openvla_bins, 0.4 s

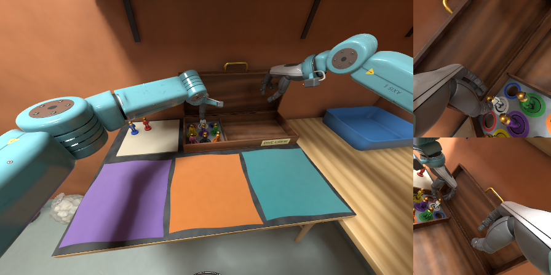R 218 -154 500, -16 53 83, -52 -76 38, 11, tips 15 28 124, 16 65 125, 7 44 74. L -16 -103 607, -1 62 79, -13 78 -61, 26, tips 15 -26 124, 21 -67 125, 4 -68 125. Base. Head -3 43. Camera 427, 0 -73 -68

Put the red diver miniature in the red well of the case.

128 128 128 128 128 128 29 128 128 128 128 128 128 128 128 128 89 128 102 117 131 125 70 128 128 128 128 128 128 128 128 128 128 128 128 128 128
